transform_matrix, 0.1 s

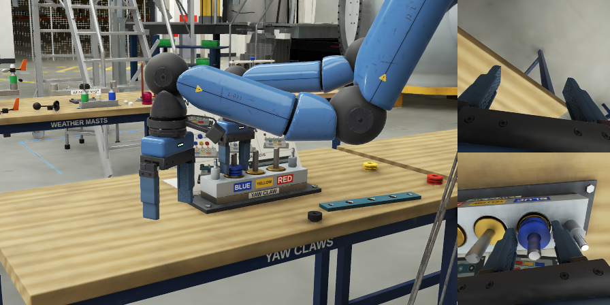R 621 -74 91, 0 0 -100, 38 93 0, 53. L 490 409 149, 0 0 -100, 0 100 0, 94. Base. Camera -67 1209 463, 47 -85 -22, -88 -48 1
right matrix: -0.926 0.378 0.003 0.621 0.378 0.926 0.003 -0.074 -0.001 0.004 -1.000 0.091; gripper: 0.053
left matrix: -1.000 0.000 -0.001 0.490 0.000 1.000 0.000 0.409 0.001 0.000 -1.000 0.149; gripper: 0.094
base: 0.000 0.000 0.000

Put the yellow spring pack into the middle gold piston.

right matrix: -0.926 0.378 0.003 0.621 0.378 0.926 0.003 -0.074 -0.002 0.004 -1.000 0.095; gripper: 0.058
left matrix: -1.000 0.000 0.000 0.490 0.000 1.000 0.000 0.408 0.000 0.000 -1.000 0.149
